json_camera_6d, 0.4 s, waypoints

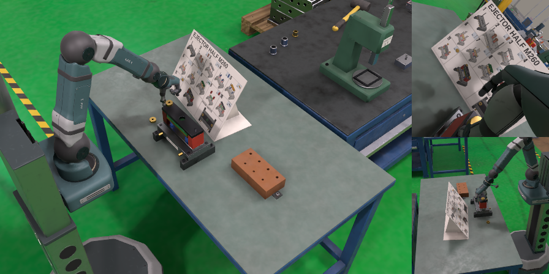R -138 -158 1858, 1 69 72, 64 -56 53, 43, tips 15 5 124, 15 82 126, 7 44 74. Base. Camera 1411, -1 -69 -72
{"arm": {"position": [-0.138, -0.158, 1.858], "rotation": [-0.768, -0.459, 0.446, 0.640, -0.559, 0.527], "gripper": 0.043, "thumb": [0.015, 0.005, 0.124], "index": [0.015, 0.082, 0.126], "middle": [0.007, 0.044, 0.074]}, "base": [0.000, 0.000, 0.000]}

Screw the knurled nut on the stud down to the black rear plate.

{"arm": {"position": [-0.117, -0.165, 1.865], "rotation": [-0.770, -0.458, 0.444, 0.638, -0.562, 0.526], "gripper": 0.033, "thumb": [0.015, 0.016, 0.124], "index": [0.015, 0.082, 0.126], "middle": [0.007, 0.044, 0.073]}, "base": [0.000, 0.000, 0.000]}
